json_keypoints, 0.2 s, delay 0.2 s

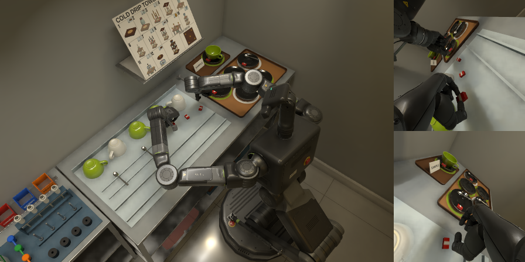R 603 -8 83, -1 0 -100, 16 -99 0, 8, tips 17 31 106, 18 64 108, 7 43 74, -10 40 66, -21 39 59. L 583 232 71, 20 2 -98, -15 99 -1, 6, tips 18 -31 107, 18 -60 108, 7 -43 68, -10 -41 61, -22 -40 55. Base. Camera -191 740 1284, 43 -39 -81, -66 -75 0
{"right": {"points": [603.9, -7.9, 203.2, 600.8, 5.7, 83.2, 605.2, -21.8, 83.2], "thumb": [17.4, 30.8, 106.0], "index": [18.0, 63.9, 107.8], "middle": [6.5, 43.3, 74.4], "ring": [-9.8, 40.0, 66.0], "little": [-21.4, 39.0, 59.5]}, "left": {"points": [559.6, 228.8, 188.6, 581.5, 244.4, 71.0, 585.3, 219.0, 71.1], "thumb": [17.7, -31.0, 106.5], "index": [18.3, -59.9, 108.4], "middle": [6.7, -43.4, 68.5], "ring": [-9.7, -41.2, 60.8], "little": [-21.6, -40.1, 55.4]}, "base": [0.0, 0.0, 0.000]}

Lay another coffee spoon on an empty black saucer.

{"right": {"points": [603.8, -7.6, 203.1, 600.8, 6.0, 83.1, 605.1, -21.5, 83.1], "thumb": [17.3, 30.7, 106.0], "index": [18.0, 64.0, 107.9], "middle": [6.5, 43.4, 74.6], "ring": [-9.9, 40.0, 66.5], "little": [-20.7, 38.8, 58.7]}, "left": {"points": [560.2, 229.2, 201.4, 582.0, 243.2, 83.7, 585.3, 221.1, 83.8], "thumb": [17.4, -32.9, 105.3], "index": [18.6, -56.2, 106.7], "middle": [6.7, -43.4, 68.7], "ring": [-9.8, -41.2, 60.9], "little": [-21.4, -40.1, 55.3]}, "base": [0.0, 0.1, 0.000]}
